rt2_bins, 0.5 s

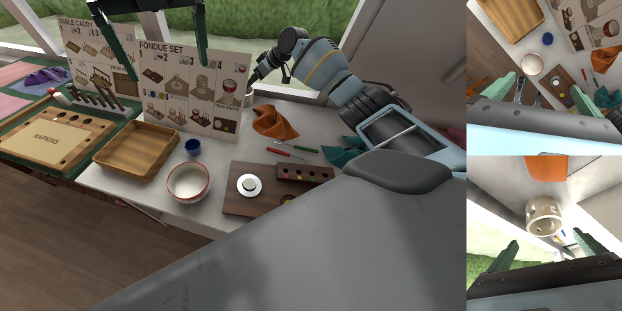R 737 -386 118, 53 29 -80, -48 87 0, 108. L 496 -56 345, 0 0 -100, 0 -100 0, 110. Base. Head -26 54. Camera 193 -31 471, 52 -25 -81, -43 -90 0

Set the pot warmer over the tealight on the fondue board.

0 142 136 122 128 128 128 4 128 128 128 128 128 128 0 128 128 128 128 128
